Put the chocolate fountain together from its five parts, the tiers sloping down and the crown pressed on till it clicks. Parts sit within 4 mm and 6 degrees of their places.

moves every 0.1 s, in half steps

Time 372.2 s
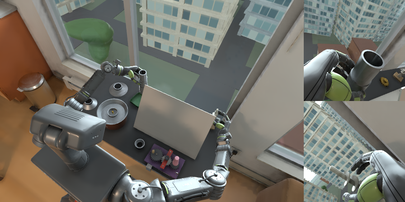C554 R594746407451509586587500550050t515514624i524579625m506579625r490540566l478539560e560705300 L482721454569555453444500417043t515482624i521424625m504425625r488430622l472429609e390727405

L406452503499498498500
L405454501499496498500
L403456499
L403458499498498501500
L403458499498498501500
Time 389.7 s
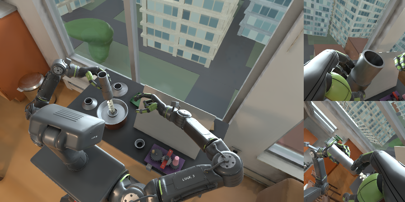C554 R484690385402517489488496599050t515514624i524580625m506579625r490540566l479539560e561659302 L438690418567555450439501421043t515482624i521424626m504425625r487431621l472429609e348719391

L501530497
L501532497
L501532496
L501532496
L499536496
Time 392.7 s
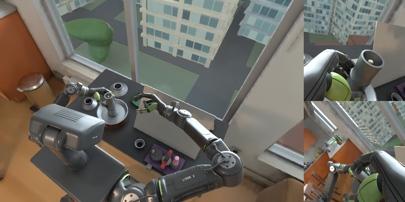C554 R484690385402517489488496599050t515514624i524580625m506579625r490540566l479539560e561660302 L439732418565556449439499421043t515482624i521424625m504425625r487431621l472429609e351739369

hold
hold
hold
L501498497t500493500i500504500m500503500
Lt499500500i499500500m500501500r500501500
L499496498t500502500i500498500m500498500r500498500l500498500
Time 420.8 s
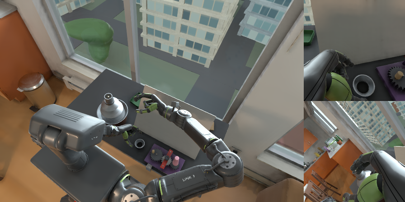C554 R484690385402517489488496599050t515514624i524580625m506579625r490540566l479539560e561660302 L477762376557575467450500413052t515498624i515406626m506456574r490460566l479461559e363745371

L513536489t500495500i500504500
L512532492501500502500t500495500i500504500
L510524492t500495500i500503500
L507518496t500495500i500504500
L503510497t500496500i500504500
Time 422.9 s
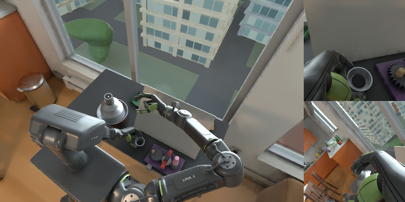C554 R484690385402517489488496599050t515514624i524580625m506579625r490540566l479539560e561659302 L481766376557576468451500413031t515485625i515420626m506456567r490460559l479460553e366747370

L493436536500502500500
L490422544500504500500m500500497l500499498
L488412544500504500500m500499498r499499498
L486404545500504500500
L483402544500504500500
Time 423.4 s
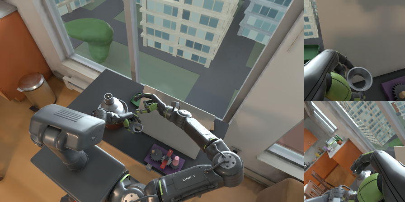C554 R484690385402517489488496599050t515514624i524580625m506579625r490540566l479539560e561660302 L478744388556576466448500414032t515484625i515420626m506455563r490459556l478459551e367740385

L481402543500504500500t500488498r500498499l500499500e501446565
L478402541e500442561
L476400542500502500500
L474404541500504500500
L469404540
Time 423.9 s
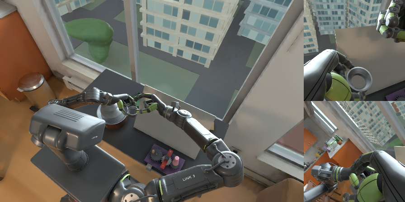C554 R484690385402517489488496599050t515514624i524580625m506579625r490540566l479539560e562659302 L472720399555576465446500416032t514484624i515420626m506455563r490457556l478458551e367724400

L467404541500504500500
L462408543
L455412541500502500500
L443424543500504500500
L435440543
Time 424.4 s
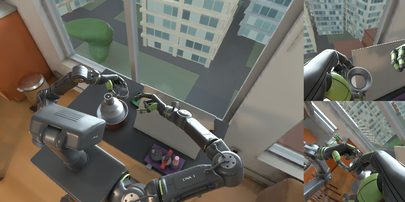C554 R484690385402517489488496599050t515514624i524580625m506579625r490540566l479539560e562659302 L459695412554576463444500417032t514484624i515420626m506455563r490457556l478458551e361709406

L428472537
L427504529500502500500
L437528519e434504449
L451540510500502500500e452516451
L464542506e466522457
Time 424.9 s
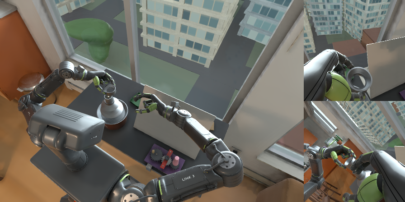C554 R483690385402517489488496599050t515514624i524580625m506579625r490540566l479539560e562660302 L442699418554576462442500418032t514484624i515420626m506455563r490457556l478458551e344707396

L473536503t502488498e480524465
L479530501
L485526499
L490514497
hold
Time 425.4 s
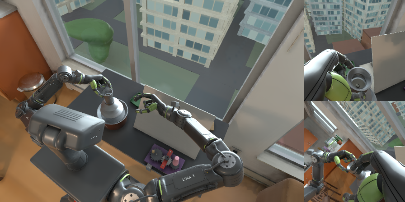C554 R483690385402517489488496599050t515514624i524580625m506579625r490540566l479539560e562659302 L438706419553576462442500418032t515484624i515420626m506455563r490457556l478458551e341713388

hold
L501498497
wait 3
L501496496
hold
hold
L501498497
hold
L501500497
L501502496501502497500
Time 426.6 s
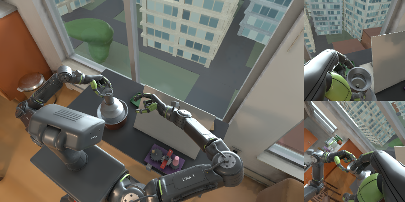C554 R483690385402517489488496599050t515514624i524580625m506579625r490540566l479539560e561659302 L438706419553576462442500418032t515484624i515420626m506455563r490457556l478458551e341713388

L499504496
L499504496499500496500
L501506496
L501508496
L501510497
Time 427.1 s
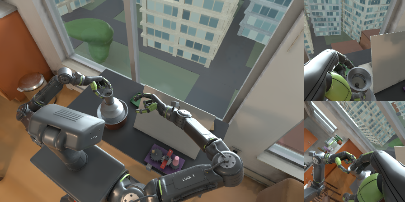C554 R483690385402517489488496599050t515514624i524580625m506579625r490540566l479539560e562659302 L438708418555574462442501419032t515484624i515420626m506455563r490457556l478458551e341716386

L499510498
L499508496
hold
hold
hold
L502500499t501482497i502519496r500500501
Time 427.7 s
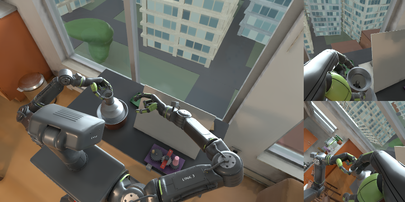C554 R483690385402517489488496599050t515514624i524580625m506579625r490540566l479539560e562659302 L438711418555574462442501419032t515484624i515420626m506455563r490457556l478458551e341717385

L502502499499502498500t502474495i503526494
L501504497i503527494
L501508497t502473494i502526494r500500499
L501512497
L501514497
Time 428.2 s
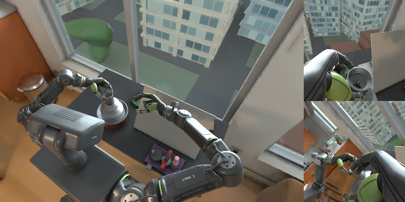C554 R483690385402517489488496599050t515514624i524580625m506579625r490540566l479539560e562659302 L438712419555573461441502419031t517484624i515422625m506455563r490457556l478458551e342719384

L501514497
hold
L503508497
L503500497t498473494
L503492497
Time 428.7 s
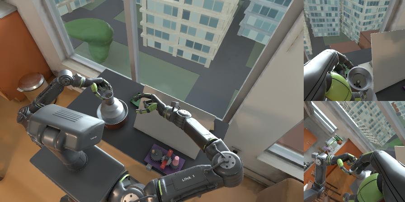C554 R483690385402517489488496599050t515514624i524580625m506579625r490540566l479539560e561659302 L438712419555574461441502419031t517484624i515422625m506455563r490457556l478458551e342718384

L503488497
L501488497
hold
hold
hold
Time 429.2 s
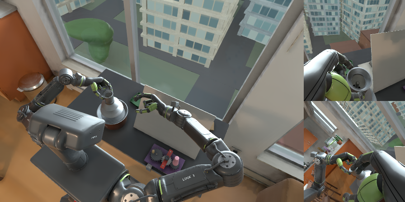C554 R483690385402517489488496599050t515514624i524580625m506579625r490540566l479539560e562659302 L438710418555574461441501419031t514484624i514422625m506455563r490457556l478458551e341717385

L501500497t502480496i503520496
L501504497t500493499i501507499
Lt500501500i500499500
L499494498t500503500i500497500
L491482503t500505500i500496500
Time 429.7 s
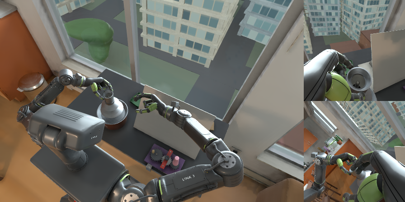C554 R483690385402517489488496599050t515514624i524580625m506579625r490540566l479539560e562659302 L438711419555574461441501419034t514486624i514419625m506455563r490457556l478458551e342718385

L482468510t501517500i501484500m500501505r500502504l501502502
L474456517500496500500t501517500i501482500m500502507r500501504l500501503
L472452518500492500500t501512500i501490500m500502508r500502507l501502506
L478468516500482500500t501503500m500500506l500500504
L484486514500470500500i500503500r500500504l500500502
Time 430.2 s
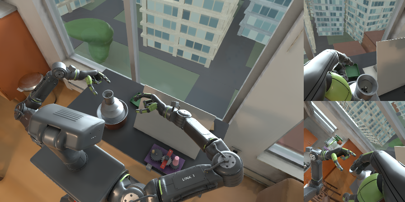C554 R483690385402517489488496599050t515514624i524580625m506579625r490540566l479539560e562659302 L432702423557574463445501417058t515503624i515402625m506457571r490459562l479460556e340713387

L487496513499464498500t500499500i500501500m500499502r500500502l500500502
L487496513501464497500r500500502
L487496513502464499500m500500501
L488496515500462500500r500500501l500500501
L486498515499462498500
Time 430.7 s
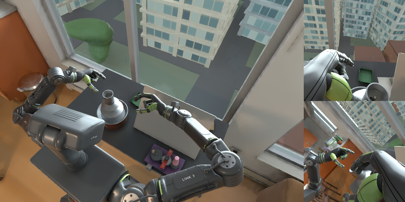C554 R483690385402517489488496599050t515514624i524580625m506579625r490540566l479539560e562659302 L429701429567573487479501402057t515502624i515404625m506457574r490459565l478460558e338715383

L486498515499462498500
L485500518499462498500l501501501
L485498518500464500500
L484498520500464500500
L482498523502462499500
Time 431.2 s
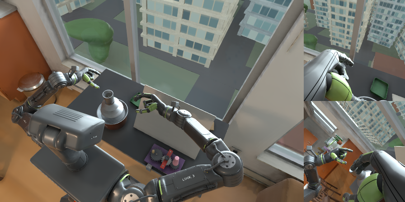C554 R483690385402517489488496599050t515514624i524580625m506579625r490540566l479539560e562659302 L424701436569572511514501401057t515502624i515404625m506457574r490459566l479461560e338714383

L482496523502464499500
L483494525499466498500
L483492525499470498500
L485488524500474500500
L490480520500478500500
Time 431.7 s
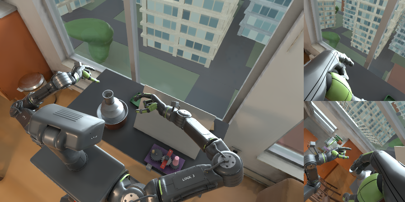C554 R483690385402517489488496599050t515514624i524580625m506579625r490540566l479539560e562659302 L420700444564571531543501410057t515502624i515404625m506457574r490459566l479461560e337707388

L493474517500480500500
L495472510500484500500e501444523
L498470505500486500500e501452521
L500480500e505474513
hold
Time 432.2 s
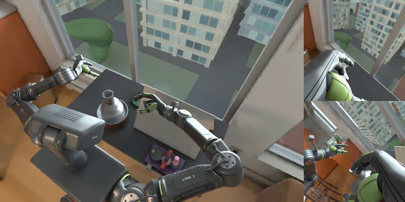C554 R483690385402517489488496599050t515514624i524580625m506579625r490540566l479539560e561659302 L418693447559571540555501417057t515502624i515404625m506457574r490459566l479461560e338695393

L501498497
hold
hold
hold
hold
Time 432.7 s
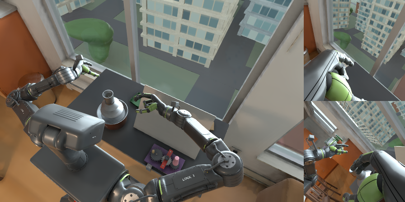C554 R483690385402517489488496599050t515514624i524580625m506579625r490540566l479539560e562659302 L418694447559571539555500417057t515502624i515404625m506457574r490459566l479461560e338695393

hold
hold
hold
hold
hold
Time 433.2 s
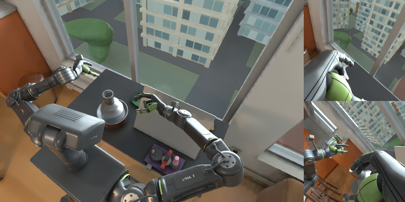C554 R483690385402517489488496599050t515514624i524580625m506579625r490540566l479539560e562659302 L418694447559571539555500417057t515502624i515404625m506457574r490459566l479461560e338695393

done
